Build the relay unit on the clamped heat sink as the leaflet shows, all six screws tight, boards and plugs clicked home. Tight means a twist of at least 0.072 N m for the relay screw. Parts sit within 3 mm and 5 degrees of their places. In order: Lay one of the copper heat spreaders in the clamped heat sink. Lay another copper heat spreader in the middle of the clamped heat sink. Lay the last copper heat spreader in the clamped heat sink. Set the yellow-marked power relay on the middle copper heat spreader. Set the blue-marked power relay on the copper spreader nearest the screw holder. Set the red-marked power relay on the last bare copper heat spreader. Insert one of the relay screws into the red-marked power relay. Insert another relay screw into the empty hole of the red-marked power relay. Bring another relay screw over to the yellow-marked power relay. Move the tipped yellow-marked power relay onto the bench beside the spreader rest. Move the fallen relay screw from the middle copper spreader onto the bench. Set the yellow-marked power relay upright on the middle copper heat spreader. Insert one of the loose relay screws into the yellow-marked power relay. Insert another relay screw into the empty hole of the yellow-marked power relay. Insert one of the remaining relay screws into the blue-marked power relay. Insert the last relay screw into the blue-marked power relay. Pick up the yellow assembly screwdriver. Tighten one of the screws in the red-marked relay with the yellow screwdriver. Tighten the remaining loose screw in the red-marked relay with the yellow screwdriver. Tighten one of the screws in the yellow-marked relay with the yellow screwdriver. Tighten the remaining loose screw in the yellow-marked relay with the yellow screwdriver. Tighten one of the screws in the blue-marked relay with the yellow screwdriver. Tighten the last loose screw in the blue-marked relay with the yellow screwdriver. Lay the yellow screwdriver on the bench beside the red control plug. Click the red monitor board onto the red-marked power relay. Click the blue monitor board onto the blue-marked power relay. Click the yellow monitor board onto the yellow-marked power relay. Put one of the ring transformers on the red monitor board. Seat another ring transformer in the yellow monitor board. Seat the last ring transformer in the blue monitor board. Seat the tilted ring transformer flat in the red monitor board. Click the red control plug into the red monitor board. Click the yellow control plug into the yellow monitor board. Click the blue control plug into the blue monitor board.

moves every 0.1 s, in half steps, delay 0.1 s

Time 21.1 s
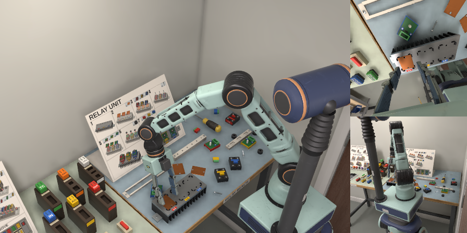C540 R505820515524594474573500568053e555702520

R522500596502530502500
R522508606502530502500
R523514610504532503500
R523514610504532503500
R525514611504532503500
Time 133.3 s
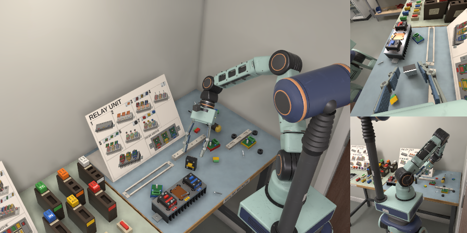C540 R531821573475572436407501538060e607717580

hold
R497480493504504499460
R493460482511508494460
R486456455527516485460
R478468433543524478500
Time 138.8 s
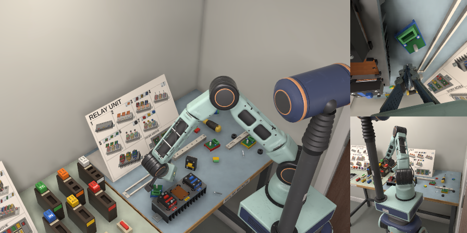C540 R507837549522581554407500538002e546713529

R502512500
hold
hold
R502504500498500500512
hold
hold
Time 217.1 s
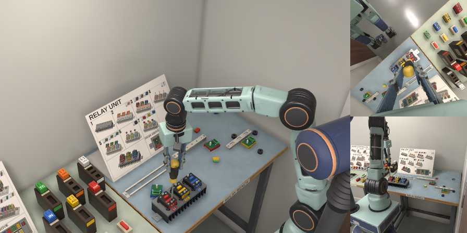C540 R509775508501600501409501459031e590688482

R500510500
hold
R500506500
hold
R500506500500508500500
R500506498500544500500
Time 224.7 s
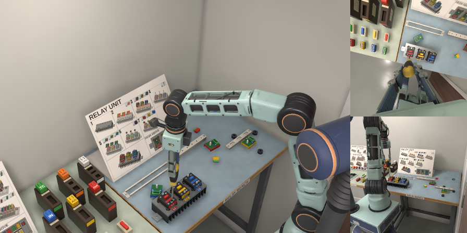C540 R508777506500600499536501593031e587687475

R496506501500606500500
R496506501500608500500
R497506504500608500500
R497506504500606500500
R497506504500608500500
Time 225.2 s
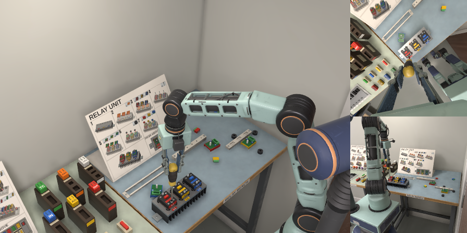C540 R507777507499600500598501522031e586687473

R499506504500608500500
R499506504500608500500
R501506504500608500500
R500504502500598500500
R500496500500562500500
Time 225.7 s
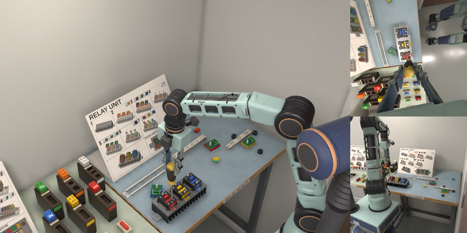C540 R507777508499600500572501430031e585688472

R500488500500518500500
R500486498500462500500
R500494498500418500500
R499500496500400500500
R501500496498396500500
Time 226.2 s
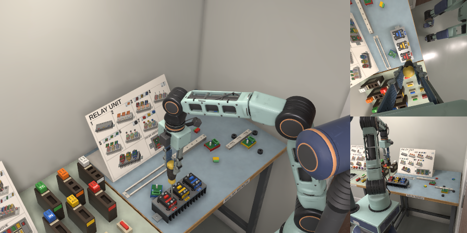C540 R507775507499600501574501433031e586687472

R503500496498396500500
R502500498500394500500
R503500496500394500500
R503500496500394500500
R502500498500394500500
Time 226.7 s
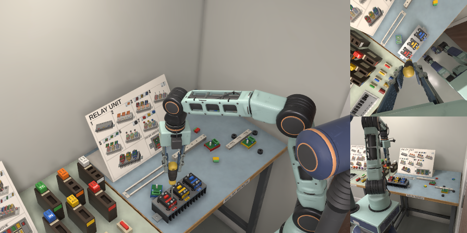C540 R508775506499600499597501524031e587687474

R502500500500396500500
R504500501500398500500
R504500501500396500500
R504500501500396500500
R504500501500396500500
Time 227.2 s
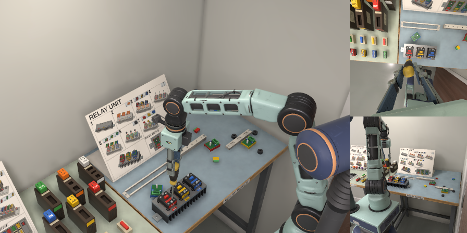C540 R508775506500600499534501594031e588687475

R504500503500396500500
R504500503500396500500
R501500504500396500500
R500500502500394500500
R499500504500396500500
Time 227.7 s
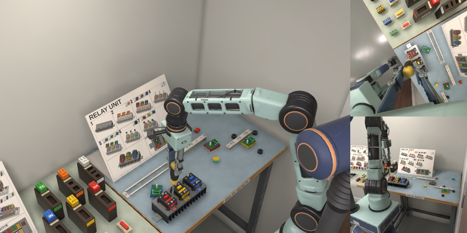C540 R509775507501600500440501580031e589687478

R501500504500396500500
R499500504500394500500e500500502
R497500504500394500500
R498500502500396500500
R497500504500404500500
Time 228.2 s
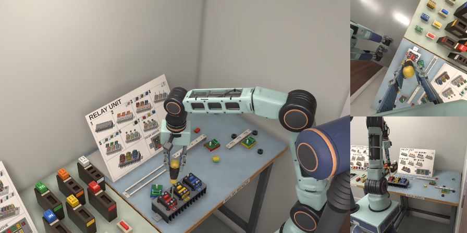C540 R509776508501600501400501495031e589688479

R500506502500440500500
R500514500
R500512498500496502500
hold
hold
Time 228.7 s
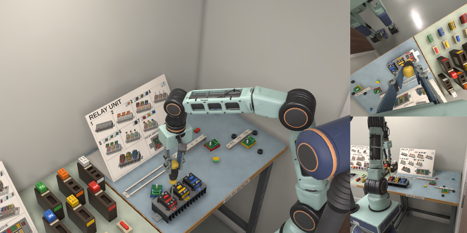C540 R509777508500600501413501450031e589688481

hold
R500506500500544500500
R500506498500588500500
R503506496500604500500
R501506496500606500500
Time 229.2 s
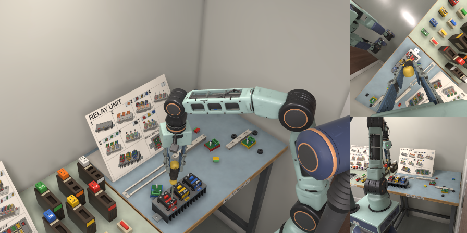C540 R509777508501600501401501489031e589688480

R501506496500606500500
R501506496500608500500
R501506496500608500500
R498506498500608500500
R498506498500606500500
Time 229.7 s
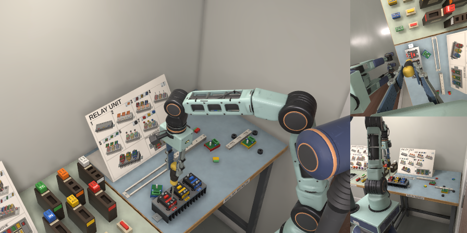C540 R509777507501600500435501576031e588687477

R498506498500608500500
R496506497500608500500
R496506497500608500500
R496506499500608500500
R496506499500608500500
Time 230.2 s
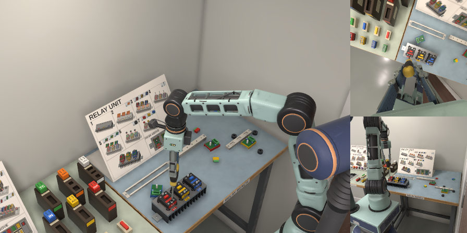C540 R508777506500600499527501596031e587687476

R496506499500608500500
R496506501500608500500
R498506502500608500500
R498506502500608500500
R498506502500608500500
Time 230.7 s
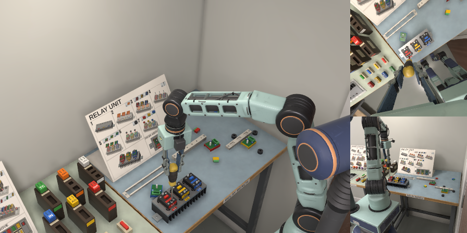C540 R507777507499600499595501530031e586687474

R497506504500606500500
R499506504500606500500
R499506504500606500500
R499506504500608500500
R499504504500600500500
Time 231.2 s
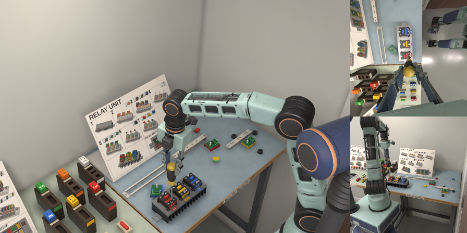C540 R507777508499600500578501438031e585688472

R500496502500564500500
R500488500500518500500
R500486498500462500500
R501494496500418500500
R501500496500400500500
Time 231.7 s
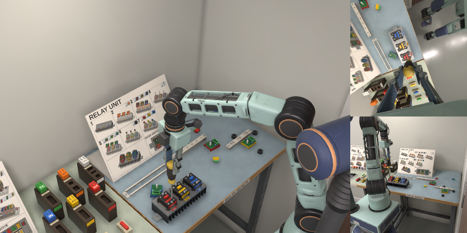C540 R507775508499600500567501426031e585687471

R501500496500394500500
R501500496500396500500
R501500496500396500500
R503500496500394500500
R504500499498394500500
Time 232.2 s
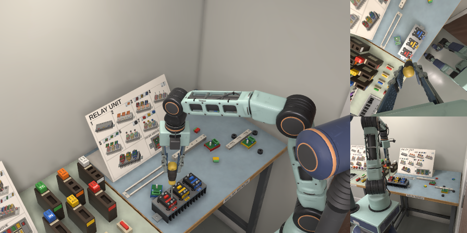C540 R507775506499600500599501514031e586687473

R504500499498396500500
R502500498500396500500
R502500498500396500500
R504500501500394500500
R504500503500394500500
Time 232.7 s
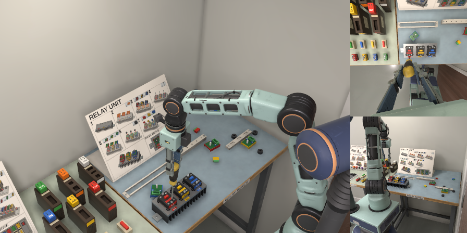C540 R508775506500600499543501590031e587687475

R504500503500394500500
R504500503500396500500
R504500503500396500500
R502500502500396500500
R502500502500394500500
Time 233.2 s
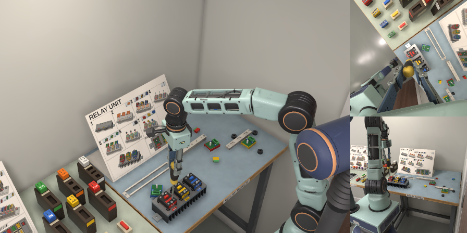C540 R509776507501600500449501586031e588687477

R501500504500396500500e502500500
R499500504500394500500
R497500504500396500500
R499500504500396500500
R497500504500394502500
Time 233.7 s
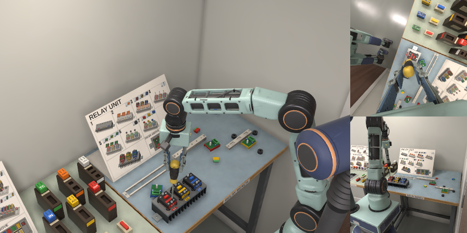C540 R509776508502600501400501505031e589688479

R498500502500402502500
R498508502500440500500
R500514500
R500510500
hold
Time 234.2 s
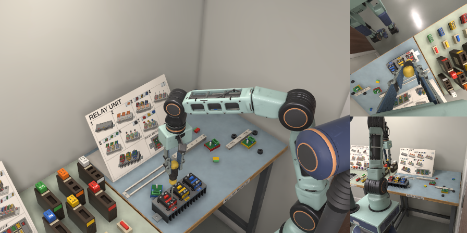C540 R509777508500600501413501450031e589688480

R500506500
hold
R500506500500508500500
R500506498500544500500
R502506498500584500500
R503506496500602500500
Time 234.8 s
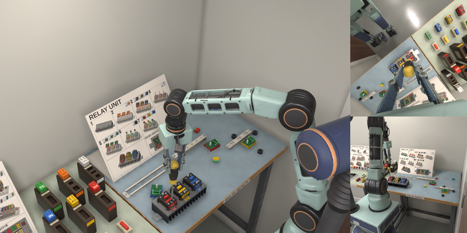C540 R509777508501600501405501470031e589688480

R501506496500608500500
R501506496500606500500
R501506496500606500500
R499506496500606500500
R498506498500606500500
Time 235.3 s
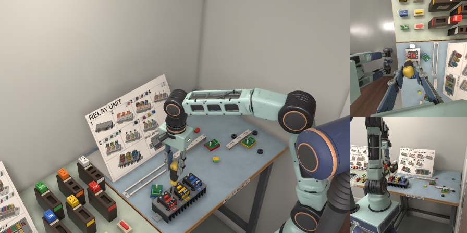C540 R509777507501600500422501562031e588688478

R498506498500608500500
R498506498500606500500
R496506497500606500500
R496506497500608500500
R496506499500606500500
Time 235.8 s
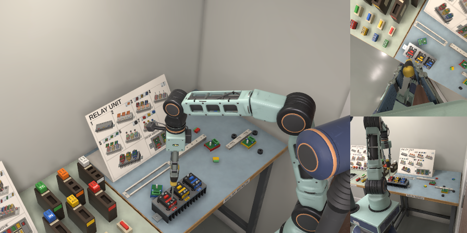C540 R509777507501600499508501600031e587688476

R496506499500606500500
R496506499500608500500
R496506501502608500500
R496506501502608500500
R495506503500606500500
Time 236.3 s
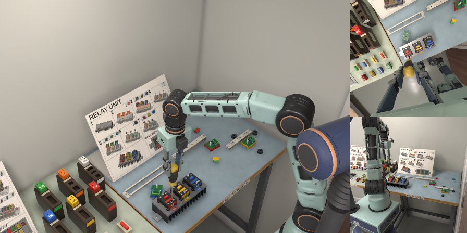C540 R508777506500600499587501549031e586688474

R497506504500608500500
R497506504502610500500
R499506504502608500500
R499506504500606500500
R499506504500606500500
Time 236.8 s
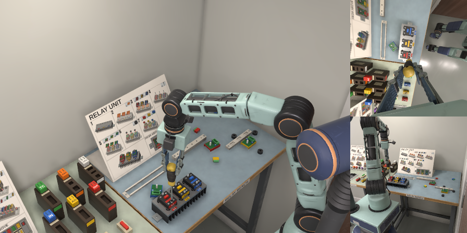C540 R507777507499600500589501454031e585688472

R500504502502598500500
R502496502502564500500
R500488502500516500500
R500486500500462500500
R499494496500418500500
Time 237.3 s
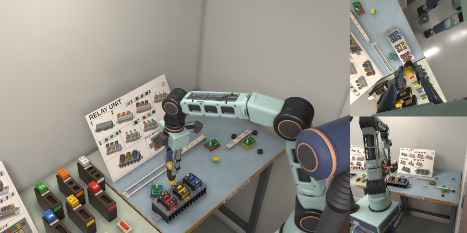C540 R507776508499600500555501417031e585688471

R501500496500400500500
R501500496500396500500
R501500496500396500500
R503500496500396500500
R503500496498396500500
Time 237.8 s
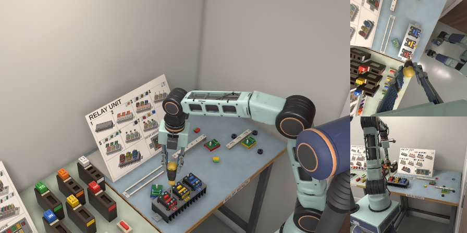C540 R507776507499600500600501495031e586687472

R502500498498396500500
R502500498500396500500
R504500499500394500500
R504500499500396500500
R504500501500396500500
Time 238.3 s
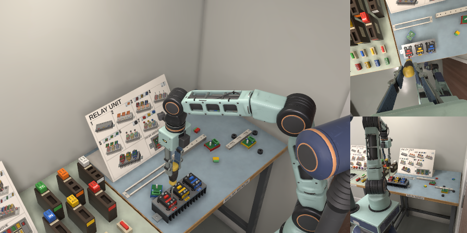C540 R508776506500600499559501581031e587687474

R504500501500396500500
R504500503500396500500
R504500503500396500500
R502500502500396500500e500500500
R501500504500396500500
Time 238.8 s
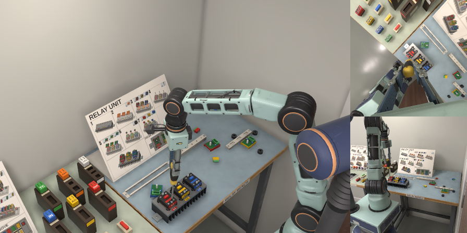C540 R509776507501600499467501594031e588687476

R501498504500394500500
R501500504500396500500
R499500504500396500500
R497500504500394500500
R497500504500396502500
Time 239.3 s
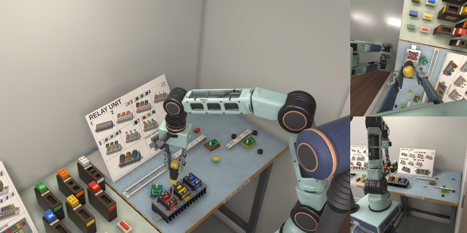C540 R509776508501600501403501525031e588688478

R500500502500394502500
R500500502500404500500
R498508502500438500500
R498514502500478500500
R500510500500496500500
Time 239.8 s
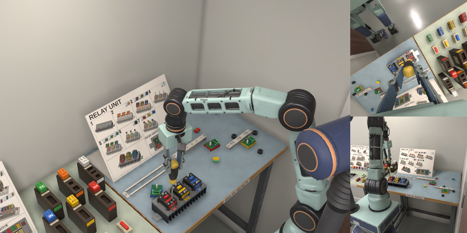C540 R508777509500600501413501451031e589688480

hold
hold
R500506498500542500500
R502506498500584500500
R502506498500600500500
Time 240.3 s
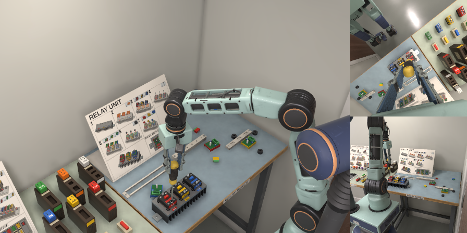C540 R509777508501600501405501468031e589688480

R502506498500600500500
R501506496500600500500
R501506496500602500500
R501506496500600500500
R501506496500600500500
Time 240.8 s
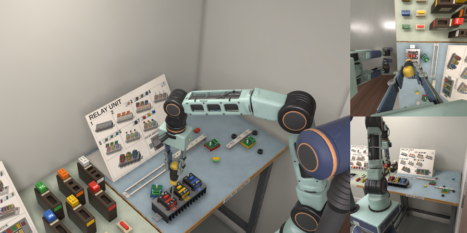C540 R509777508501600500418501557031e588688478

R499506496500602500500
R499506496500600500500
R498506498500602500500
R498506498500602500500
R496506497500604500500
